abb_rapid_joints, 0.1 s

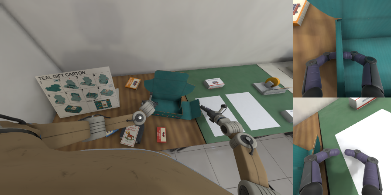R joints 6 12 5 77 -26 -23 124, 522 -306 37, 80 21 -56, 0 -93 -36, 11, tips 0 -14 130, 0 14 130. L joints 25 1 -64 67 31 -55 130, 488 84 14, 68 4 -73, 6 -100 1, 4, tips 0 7 128, 0 -14 130. Torso joints 579. Base. Head 14 55. Camera 83 16 658, 56 14 -82, 24 -97 0
T_ROB_R: MoveAbsJ [5.8,12.1,5.3,76.8,-26.3,-23.3,124.5], vmax, fine, tool0;
T_ROB_R: g_MoveTo 10.9;
T_ROB_R: Set_thumb [0.0,-14.0,129.9];
T_ROB_R: Set_index [0.0,13.5,130.3];
T_ROB_L: MoveAbsJ [24.7,1.4,-64.0,67.1,31.0,-55.2,130.0], vmax, fine, tool0;
T_ROB_L: g_MoveTo 4.3;
T_ROB_L: Set_thumb [0.0,6.9,128.4];
T_ROB_L: Set_index [0.0,-14.0,129.7];
Set_torso [579.3];
Set_base [0.0,0.0,0.0];
Set_head [14.0,55.0];

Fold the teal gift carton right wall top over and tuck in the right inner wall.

T_ROB_R: MoveAbsJ [5.0,8.0,1.2,77.3,-19.2,-25.1,119.0], vmax, fine, tool0;
T_ROB_R: g_MoveTo 13.5;
T_ROB_R: Set_thumb [0.0,-15.8,129.8];
T_ROB_R: Set_index [0.0,14.0,130.9];
T_ROB_L: MoveAbsJ [24.8,0.8,-66.1,64.0,33.0,-52.3,130.9], vmax, fine, tool0;
T_ROB_L: g_MoveTo 0.0;
T_ROB_L: Set_thumb [0.0,-4.9,119.3];
T_ROB_L: Set_index [0.0,7.9,114.9];
Set_base [0.2,0.0,0.0];
